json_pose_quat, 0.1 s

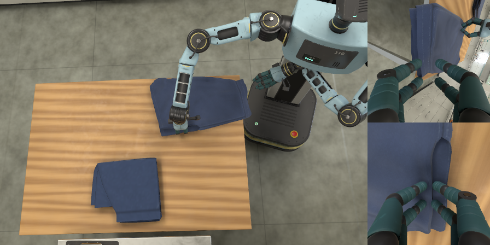R 441 -501 822, -6 -2 -100, 91 40 -6, 8, tips 18 -10 132, 19 14 131, -19 12 131, -19 -12 132. L 153 -204 870, 41 -70 -59, 37 -46 81, 21, tips 19 18 131, 19 -19 131, -19 -18 131, -19 19 131. Base. Camera 875 -275 2420, -27 -13 -95, -29 95 -5
{"right": {"position": [0.441, -0.501, 0.822], "rotation": [0.017, -0.545, -0.838, 0.025], "gripper": 0.008, "thumb": [0.018, -0.010, 0.132], "index": [0.019, 0.014, 0.131], "middle": [-0.019, 0.012, 0.131], "ring": [-0.019, -0.012, 0.132]}, "left": {"position": [0.153, -0.204, 0.870], "rotation": [0.443, 0.849, 0.272, 0.099], "gripper": 0.021, "thumb": [0.019, 0.018, 0.131], "index": [0.019, -0.019, 0.131], "middle": [-0.019, -0.018, 0.131], "ring": [-0.019, 0.019, 0.131]}, "base": [0.000, 0.000, 0.000]}

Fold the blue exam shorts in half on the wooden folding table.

{"right": {"position": [0.444, -0.500, 0.821], "gripper": 0.000, "thumb": [0.018, -0.004, 0.132], "index": [0.019, 0.009, 0.131], "middle": [-0.019, 0.006, 0.131], "ring": [-0.019, -0.006, 0.132]}, "left": {"thumb": [0.019, 0.019, 0.131], "index": [0.019, -0.018, 0.131], "middle": [-0.019, -0.019, 0.131], "ring": [-0.019, 0.018, 0.131]}}
